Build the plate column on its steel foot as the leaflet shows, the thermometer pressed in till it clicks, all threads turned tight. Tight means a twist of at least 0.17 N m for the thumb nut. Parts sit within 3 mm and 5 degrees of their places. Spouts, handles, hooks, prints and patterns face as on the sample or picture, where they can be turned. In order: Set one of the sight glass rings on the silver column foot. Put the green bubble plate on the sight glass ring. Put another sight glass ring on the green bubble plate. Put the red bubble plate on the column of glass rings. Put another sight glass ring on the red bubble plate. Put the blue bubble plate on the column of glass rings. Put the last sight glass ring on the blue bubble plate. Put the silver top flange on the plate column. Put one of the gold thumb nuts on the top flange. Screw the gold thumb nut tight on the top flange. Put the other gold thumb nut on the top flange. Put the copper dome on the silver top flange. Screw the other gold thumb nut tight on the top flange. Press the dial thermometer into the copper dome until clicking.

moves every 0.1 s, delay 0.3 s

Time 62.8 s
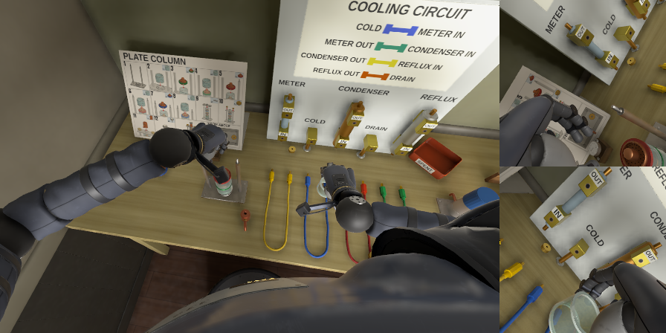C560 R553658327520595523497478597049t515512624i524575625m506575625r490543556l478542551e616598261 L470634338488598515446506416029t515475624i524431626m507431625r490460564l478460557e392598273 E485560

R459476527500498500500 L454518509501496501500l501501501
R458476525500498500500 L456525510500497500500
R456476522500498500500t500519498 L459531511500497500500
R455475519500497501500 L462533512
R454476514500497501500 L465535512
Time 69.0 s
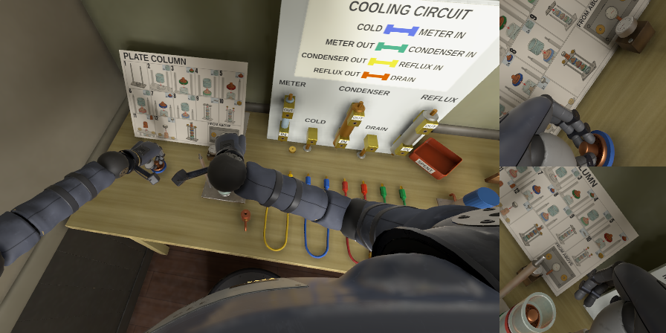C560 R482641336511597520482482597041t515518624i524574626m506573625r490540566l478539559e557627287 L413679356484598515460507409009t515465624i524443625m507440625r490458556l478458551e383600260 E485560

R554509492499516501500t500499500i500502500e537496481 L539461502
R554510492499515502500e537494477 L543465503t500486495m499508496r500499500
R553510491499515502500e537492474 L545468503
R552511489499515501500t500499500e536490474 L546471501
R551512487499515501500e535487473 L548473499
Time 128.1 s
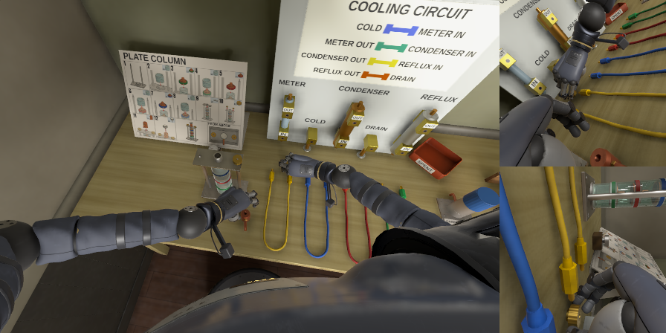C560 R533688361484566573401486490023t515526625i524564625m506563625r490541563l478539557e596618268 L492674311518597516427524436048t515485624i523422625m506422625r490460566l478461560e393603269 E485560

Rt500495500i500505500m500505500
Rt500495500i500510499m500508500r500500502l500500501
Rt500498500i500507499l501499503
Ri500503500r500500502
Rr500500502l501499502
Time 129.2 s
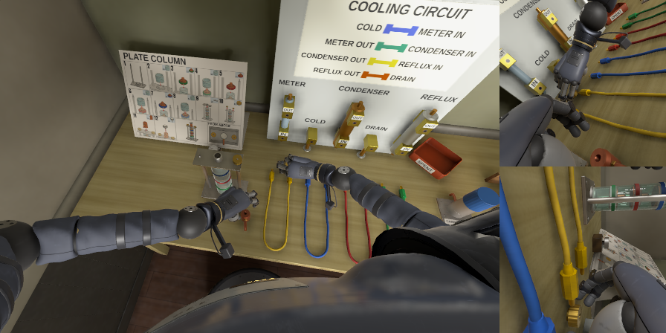C560 R533688359483566573401486490039t515520625i524573626m506573625r490541565l479539559e596618267 L492674311518597516427524436048t515485624i523422625m506422625r490460566l478461560e393603269 E485560

R500496502481499495500e511467544
R500495502481499496500e504471540
R500496502481499496500e497479532
R499497502481498495500
R499496502481498495500
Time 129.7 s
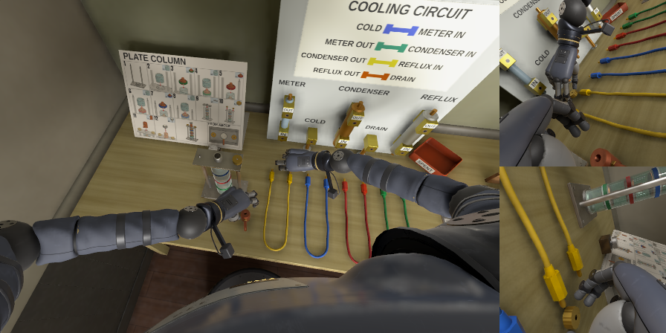C560 R532686359488585552401491492039t515520625i524573626m506573625r490541566l479539560e603605285 L492674311518597516427524436048t515485624i523422625m506422625r490460566l478461560e393603269 E485560

R499496502482499495500
R499497502482499495500
R498498502482499495500
R498497503483499496500
R499498502489499497500
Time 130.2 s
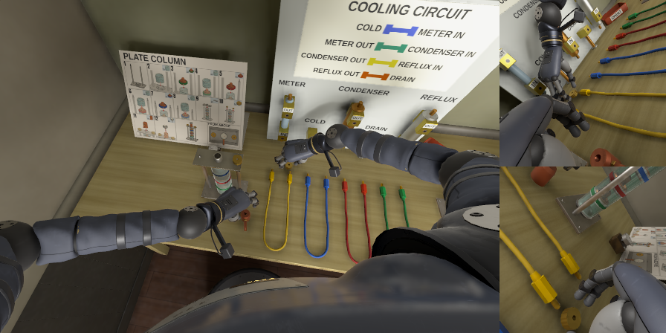C560 R533685359495598520400497491039t515520625i524573626m506573625r490541566l479539560e599598299 L492674311518597516427524436048t515485624i523422625m506422625r490460566l478461560e393603269 E485560

hold
R500500499
hold
hold
R501503500
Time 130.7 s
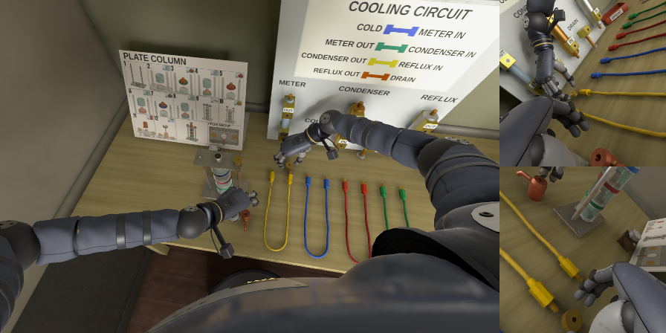C560 R532684359500600499401500490039t515520625i524573626m506573625r490541566l479539560e591598307 L492674311518597516427524436048t515485624i523422625m506422625r490460566l478461560e393603269 E485560

R502507501t500505500i500495500m500497501
R501508500t500512500i500488500m500489501
R500508500t500503500i500497500m500497500
Rt501508498i499496499m500496498l500500499
Rt501514496i499493498m500494497r500500497l501500497
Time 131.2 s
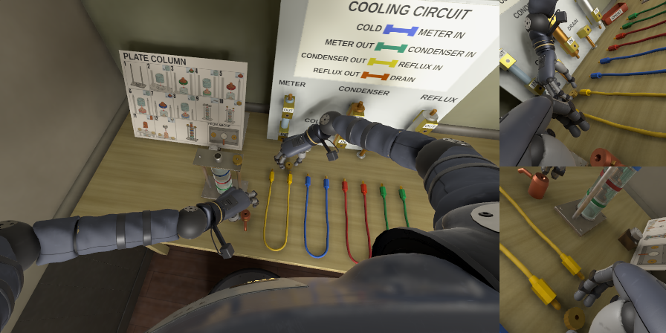C560 R533686359500600500400500490034t515523625i524571626m506572626r490541566l479539560e590598307 L492674311518597516427524436048t515485624i523422625m506422625r490460566l478461560e393603269 E485560

Rt502521494i499489497m500490497
Rr500500497l501501497
Rr500500497l501500498
Rm499491497l500500498
R500499500r500500497l500500498
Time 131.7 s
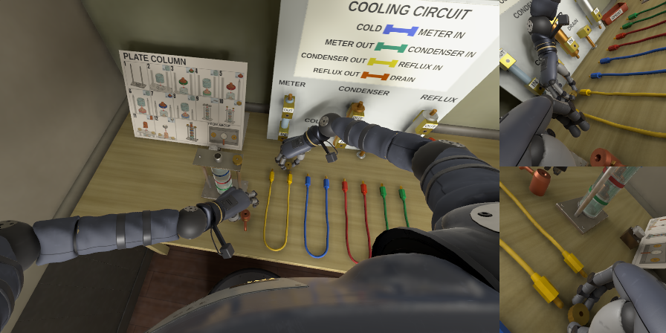C560 R533688360500600500401500490019t515531624i524565625m506566625r490541563l479539557e589599307 L492674311518597516427524436048t515485624i523422625m506422625r490460566l478461560e393603269 E485560

R500496500l500500498
R500491500r500501497l500501498
R500488500
R500491499
Rr499501498l500501499
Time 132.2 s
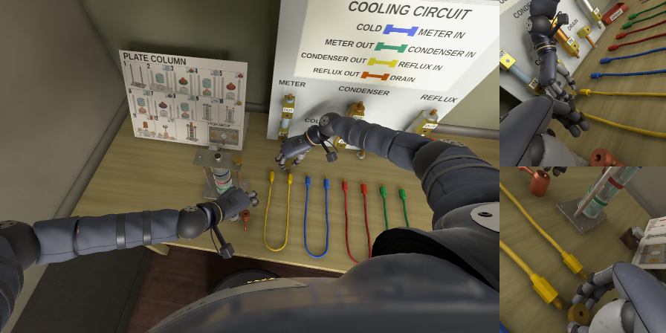C560 R533687360500600500401500490019t516531624i524564625m506565625r490541559l479540553e589599307 L492674311518597516427524436048t515485624i523422625m506422625r490460566l478461560e393603269 E485560

hold
hold
R498486499500502501500e510490501
R496471497501505501500
R491459494501507500500
R484454489500507500500
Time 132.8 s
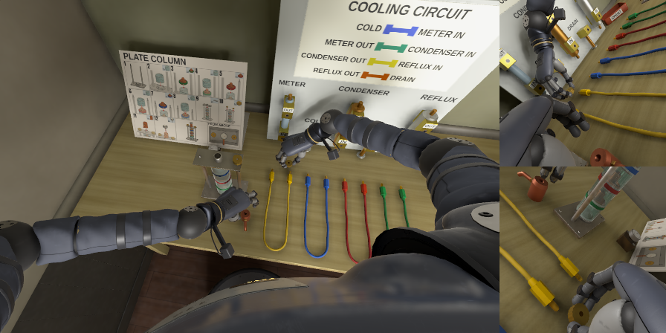C560 R533684359500600500401500490019t516531624i524564625m506565625r490542556l478541551e591598306 L492674311518597516427524436048t515485624i523422625m506422625r490460566l478461560e393603269 E485560

R478453486501507501500
R474455485501507501500
R471456485500507501500
R469457485500507501500
R467459485500507501500e498486509
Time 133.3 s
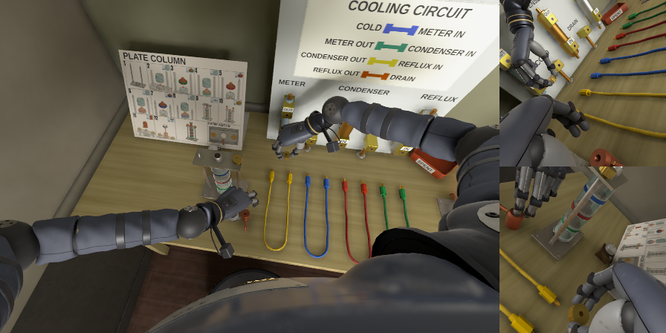C560 R526663355499600502400499502019t516531624i524564625m506565625r490542556l478541551e602586305 L492674311518597516427524436048t515485624i523422625m506422625r490460566l478461560e393603269 E485560

R466460486500506501500e493491511
R463461488500506501500e487496514
R460465489500507500500e481498518
R457468490500507500500
R454474490500507501500
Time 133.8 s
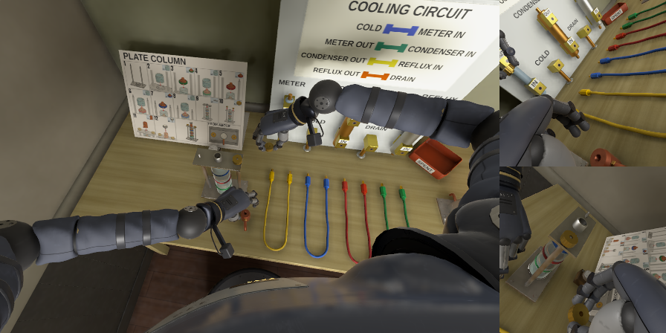C560 R509640348498600503401498514019t516531624i524564625m506565625r490542556l478541551e603579308 L492674311518597516427524436048t515485624i523422625m506422625r490460566l478461560e393603269 E485560

R450482491501507501500t500518494i498490497r500501500l500501499
R448491492501507500500
R448502492500507500500
R450511491500506501500
R460514491501505501500
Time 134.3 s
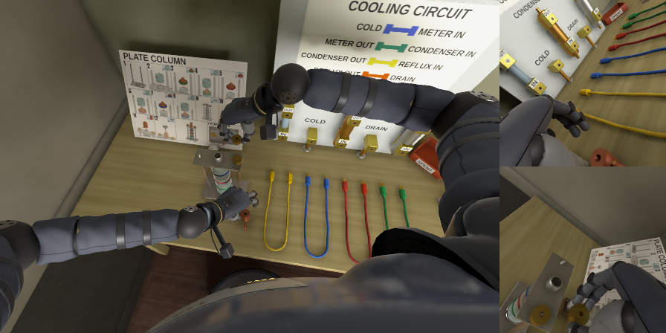C560 R485624342498600504404497526019t515531624i524564625m506565625r490542556l478542551e587581319 L492674311518597516427524436048t515485624i523422625m506422625r490460566l478461560e393603269 E485560

R473513493501504500500
R487508496500503500500
hold
hold
hold
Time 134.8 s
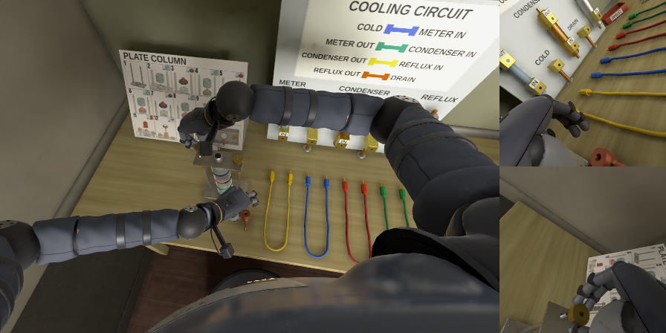C560 R462629338499600505407497536019t515531624i523564625m505565625r490543556l478542551e565589325 L492674311518597516427524436048t515485624i523422625m506422625r490460566l478461560e393603269 E485560

hold
hold
R500504500 L500506500
R501508500499500500500 L500513500
R501510500 L500517500
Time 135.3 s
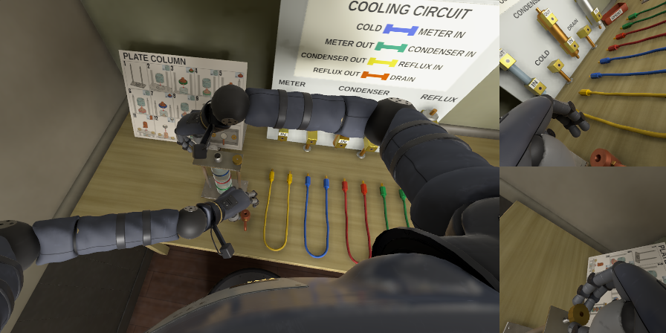C560 R461630338499600505407497538019t515531624i523564625m505565625r490543556l478542551e564590325 L492674311518597516427524436048t515485624i523422625m506422625r490460566l478461560e393603269 E485560

R500510500 L500518500t500495500i500504500m500504500
R500510500 L500517500t500488500i500512500m500512500
R500509500 L500514500t500488500i500512500m500512500
R500505500 L500508500t500499500i500501500m500501500
Lt501494499i500500499m500500499r500500499l501500499
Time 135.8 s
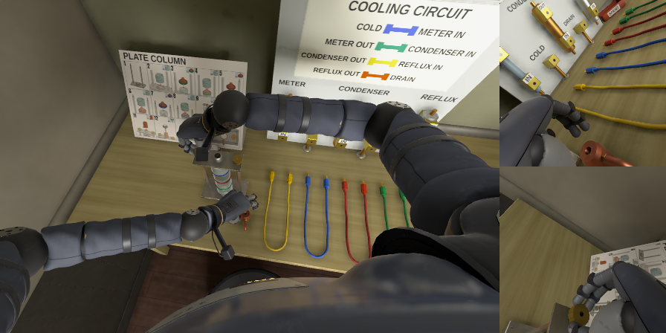C560 R461634338499600504407497538019t515531624i523564625m505565625r490543556l478542551e564591324 L492681311518597516427524436046t515484624i523423625m506423625r490460566l478461560e395607266 E485560

Lt502487496i499505498m500504497r500500497l501500497
Lt502480495i499511498m500510497
Lm500510497r500500497l501500497
Lr500500497l501500497
Lt501483495r500500497
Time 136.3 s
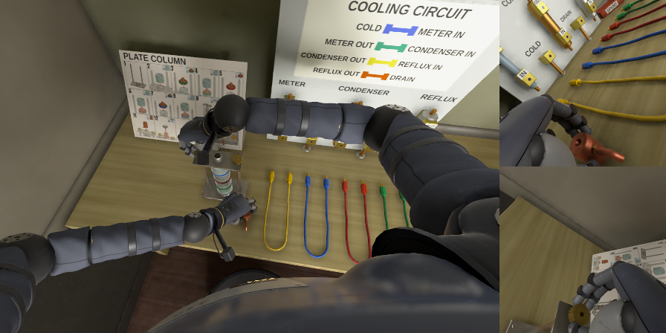C560 R461636338499600504407497538019t514531624i523564625m505565625r490543556l478542551e564592323 L492685311518597516427524436028t515473624i523431625m506431625r490460565l479461559e396609265 E485560

Lr500500497l500500498
L499499500r500500497l500500498
L499497500
L500491500r500499498l500499498
L500487500
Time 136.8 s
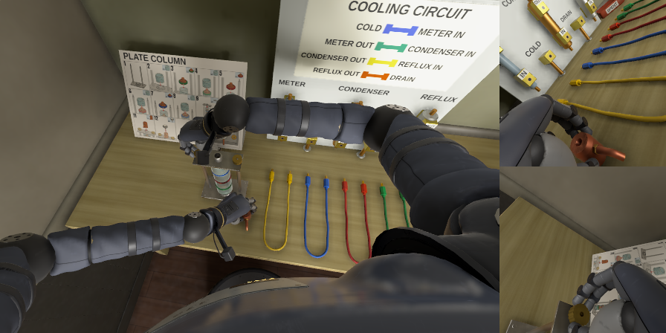C560 R461636338499600504407497538019t514531624i523564625m505565625r490543556l478542551e564592323 L492685311518597516427524436025t515473624i524432625m506432625r490460560l479461554e396609265 E485560

L500491500
Lr499499499l500499499
hold
hold
R499502500499522500500 Lm500508498r500499499l500499500
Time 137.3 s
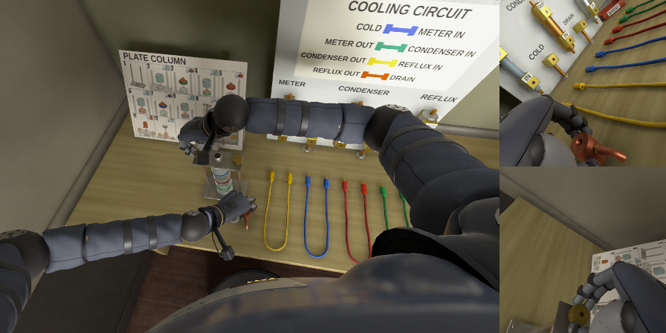C560 R461636338499600504407497538019t514531624i523564625m505565625r490543556l478542551e564592323 L492681311518597516427525436025t515473624i524433625m506433624r490459557l479460552e395607266 E485560

R499502499499544500500e478521491
R498501499500553500500
R498501500501554500500t503517494m501490496 L499499500
R498501500501555500500e450520486
R498501500500551500500t503514496i499493498m500493497
R499501501498532501500t500505499i500498499m499498499
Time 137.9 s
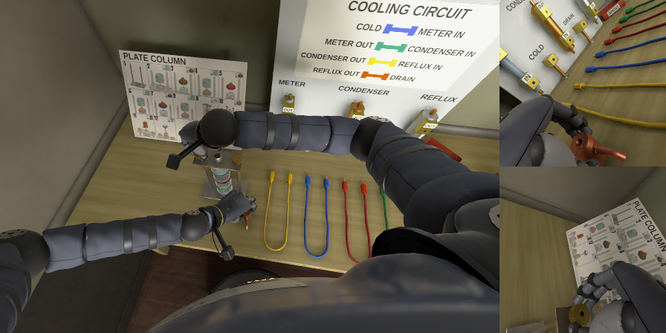C560 R460636338500600503438498578019t514531624i523564625m505565625r490543556l478542551e556599320 L492681311518597516427524436025t515473624i524433625m506432625r490458556l478458551e395607266 E485560

R500502502497513502500t499500500i500501500m499501500
R501501502t500498500i500503500m499502500
Rt501498500i500504500m500503500
R501500501500499500500t501497500i500505500m500504500
Rt501494500i500505500m500504500r500498503l501498503
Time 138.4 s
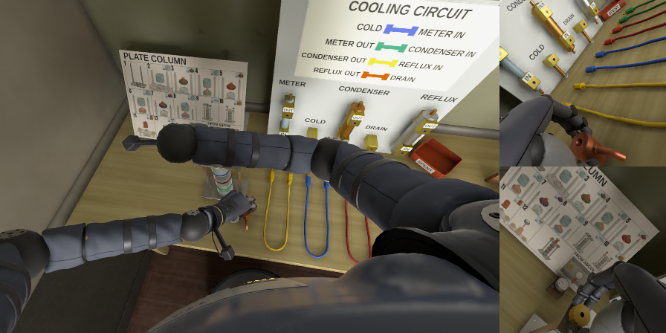C560 R460636339500600501502499600021t513529624i524564625m506566625r490543556l478542551e539606314 L492681311518597516427525436025t515473624i524433625m506432625r490458556l478458551e395607266 E485560

Rt502494500m500503500r500497504l501497505
Rt501497500r500498506l500499503
R500500501l500499505
R500501505m501500500
R499501509500499500500r500500502l501499504
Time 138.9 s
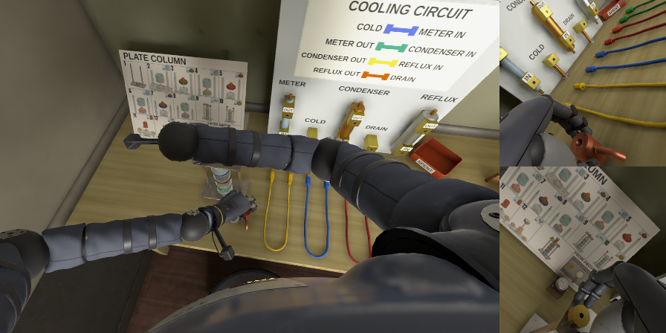C560 R460636339500600500501500600034t514522624i524571625m505571625r490541559l478540553e539606314 L492681311518597516427524436025t515473624i524433625m506432625r490458556l478458551e395607266 E485560

R494501509500494500500r500500502l501500502
R489500508500488500500r500500502
R489500509500484500500t501505500r500500502
R491500511500483500500t501507500e509491509
R495500513501484500500t500509500e511490509
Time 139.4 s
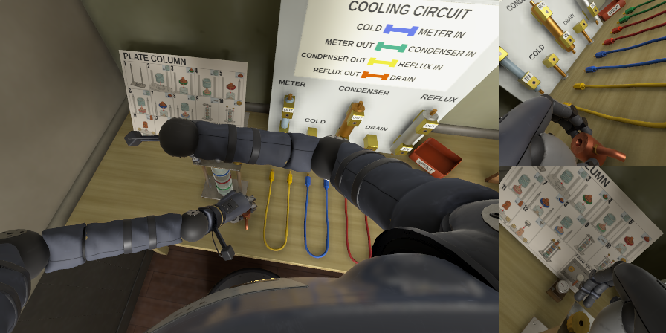C560 R459637341500600500498500600039t514518624i524571625m506572625r490540564l479539559e539606315 L492681311518597516427524436025t515473624i524433625m506432625r490458556l478458551e395607266 E485560

R500500514501484501500t499509499
R506500512500483501500t496507499
R511500507500483500500t494504499
R512500498500483500500
R511501491500483500500t494496500
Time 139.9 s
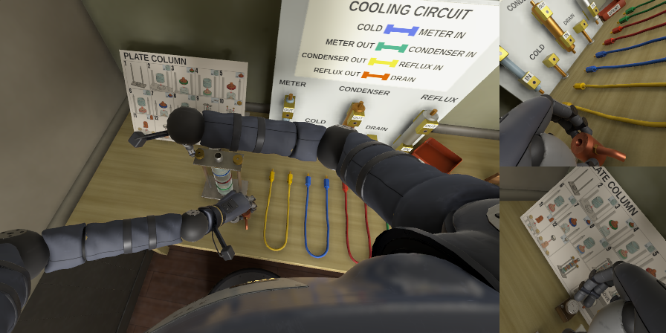C560 R455637347500600500468500595034t520522625i524571625m506572625r490540566l479539559e544601319 L492681311519597516427525436025t515473624i524433625m506432625r490458556l478458551e395607266 E485560

R507501487500483500500t496493501
R503502484500483500500t499490501
R498501483500483500500t501489501 Lt500483495i499509497r500499499
R494500483499483500500t504491501
R489500486499484500500t507494501
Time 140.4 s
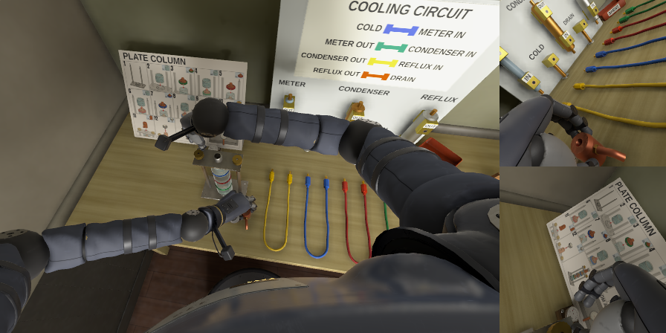C560 R459636346500600500441500581027t511530623i524571625m506572625r490540566l479539559e554599320 L492681311518597516427524436025t515473624i524433625m506432625r490458556l478458551e395607266 E485560

R486500489500484500500t508498501e497493505
R485499494500484501500t507502501
R486499500500484501500t505506500
R487500504500484500500t503508500
R490500507500484500500t500510499
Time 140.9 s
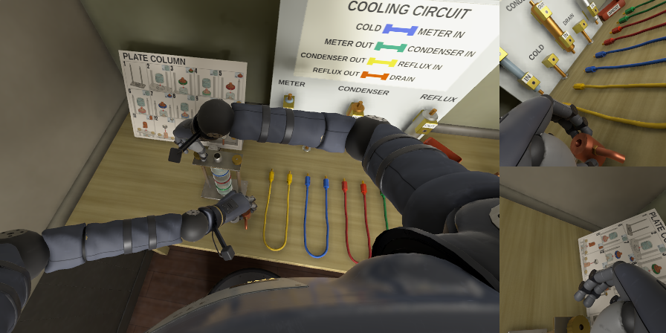C560 R456637339501600500419500559043t513514624i524571625m506572625r490540566l479539559e556597322 L492681311518597516427524436025t514473624i524433625m506432625r490457556l478458551e395607266 E485560

R496500511500484500500t497509499
R502500512500483500500t494507499
R509500510500483500500t493503500i500500501
R514501505500484500500t492498500
R516502499500484500500t494494500
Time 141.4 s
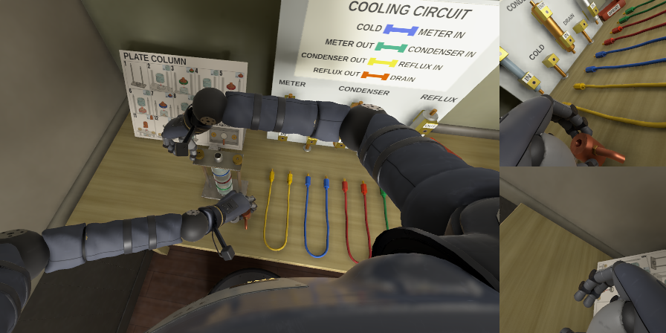C560 R450637341500600500405500532034t522523624i524571625m506572625r490540566l479539559e553593325 L492681311518597516427525436025t514473624i524433625m506432625r490457556l478458551e395607266 E485560

R515502494500484500500t496490502
R512501488500484500500t500488502
R509501485500484500500t503489502
R504501483499483499500t507493501
R500501483499483499500t508497501
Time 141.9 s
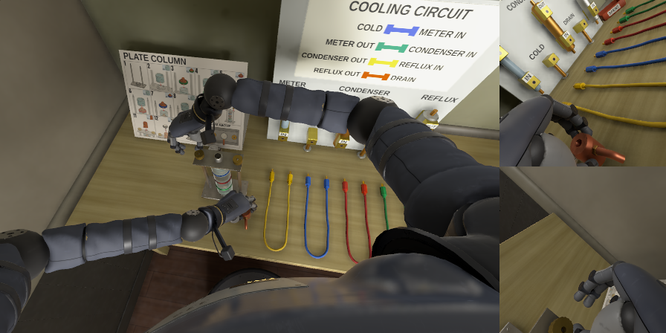C560 R455636342500600500400500502028t510529623i524572626m506572625r490540566l479539559e557589325 L492681311518597516427524436025t514473624i524433625m506432625r490457556l478458551e395607266 E485560

R495500485500484500500t508502500 Lt502483495
R491500487500484500500t506506500
R488500491500484500500t504509500
R487500496500484500500t500511499
R488500503500483500500t496511499e477494503
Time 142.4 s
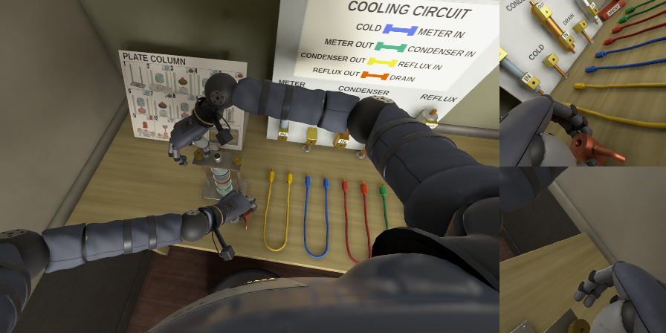C560 R456637335500600500404500471044t515512625i524572626m506572625r490540566l479539559e555589326 L492681311518597516427524436025t514473624i524433625m506432625r490457556l478458551e395607266 E485560

R492500509500483500500t493508499
R499500512500484500500t491504499
R507501512500484499500t492499500
R513501510500483499500t494495501
R515501506500483500500t496492501
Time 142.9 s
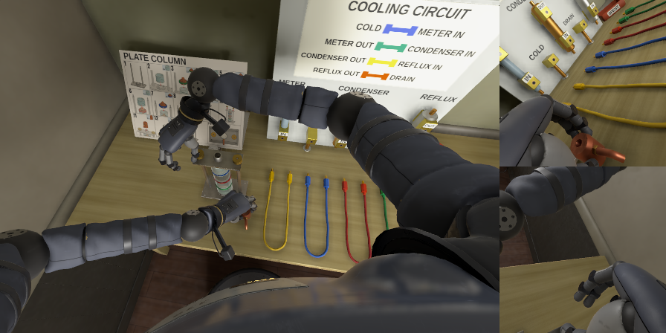C560 R451636334499600500417499444030t521527624i524572626m506572625r490540566l479539559e545588328 L492681311518597516427525436025t515473624i524433625m506433625r490457556l478458551e395607266 E485560

R517501502500484500500t499491501
R517501497500484499500t502491501
R515501492500484499500t506493501
R512500491500485499500t508497501
R506500501500490499500t508501501
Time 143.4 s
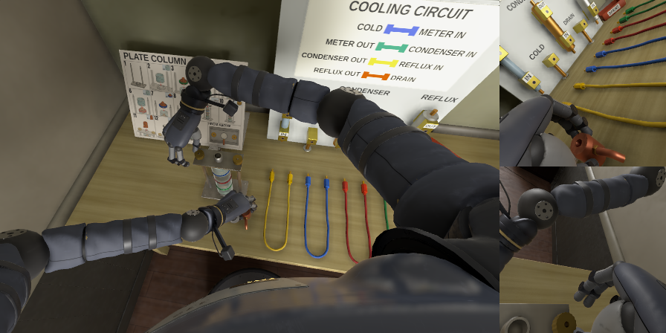C560 R456636337499600500438499421032t508525623i524572626m506572625r490540566l479539559e540586327 L492681311518597516427525436025t515473624i524433625m506433625r490457556l478458551e395607266 E485560

R500500512t506504501
R498500511t502504500
Rt499504500
hold
hold
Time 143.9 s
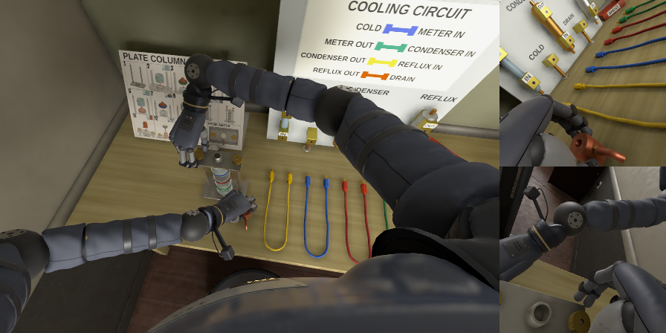C560 R460637338500600500456500410039t516518625i524572626m506572625r490540566l479539559e537585328 L492681311518597516427524436025t515473624i524433625m506433625r490457556l478458551e395607266 E485560

R498500495
R496500490
R500501488e506500501
R505500488t500502499
R504500487t501506499
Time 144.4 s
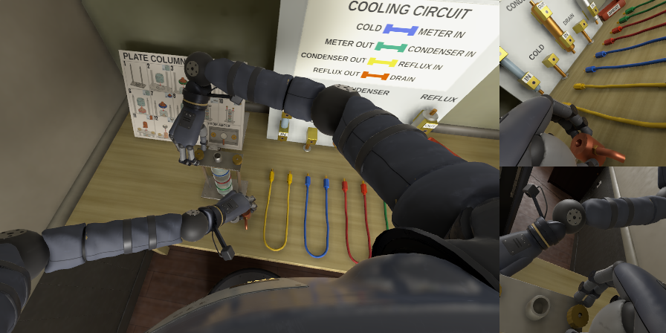C560 R460637338500600500456500410035t515522625i524572626m506572625r490540566l479539559e537585328 L492681311518597516427524436025t515473624i524433625m506433625r490457556l478458551e395607266 E485560

R499500485t502508499
R492500485t501511499 Lt503482495
R486500487t499512498
R482500495t495512498
R482500504t491508498
